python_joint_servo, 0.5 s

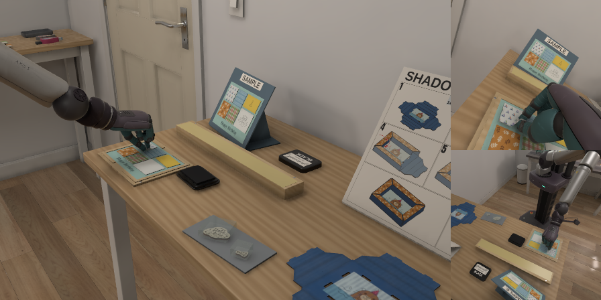R joints -85 64 -47 97 6 -11 56, 500 442 23, 27 19 -94, 92 24 31, 0, tips 16 41 124, 17 53 126, 6 45 63, -10 43 56, -22 42 51. Torso joints 666. Base. Camera 421 -691 533, 22 88 -43, 97 -26 -2
arm.servo_j([-1.489, 1.118, -0.818, 1.690, 0.111, -0.194, 0.977])
arm.gripper.move(0.000)
arm.move_thumb(0.016, 0.041, 0.124)
arm.move_index(0.017, 0.053, 0.126)
arm.move_middle(0.006, 0.045, 0.063)
arm.move_ring(-0.010, 0.043, 0.056)
arm.move_little(-0.022, 0.042, 0.051)
torso.move(0.666)
base.move(0.000, 0.000, 0.000)

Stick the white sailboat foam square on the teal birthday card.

arm.servo_j([-1.041, 0.931, -0.323, 1.449, -0.103, 0.275, 0.772])
arm.move_thumb(0.019, 0.048, 0.122)
arm.move_index(0.019, 0.042, 0.122)
arm.move_ring(-0.010, 0.042, 0.056)
arm.move_little(-0.021, 0.041, 0.052)
